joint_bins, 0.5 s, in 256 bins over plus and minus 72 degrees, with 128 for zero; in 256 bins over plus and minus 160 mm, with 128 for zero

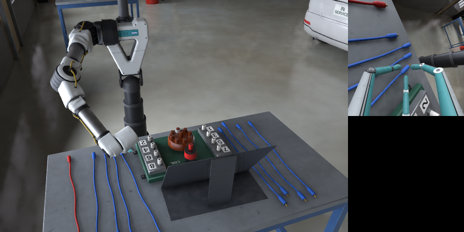R joints 82 17 -124 57 -57 97 82, 423 -115 51, -69 -14 -71, -52 77 35, 31, tips 0 -22 200, 19 11 200, -19 11 200. Torso joints 438. Base. Camera 1539 -84 935, -82 18 -54, 22 98 -1

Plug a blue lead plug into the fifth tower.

128 128 128 128 128 128 128 34 128 130 128 127 127 128 129 127 128 128 128 128 128
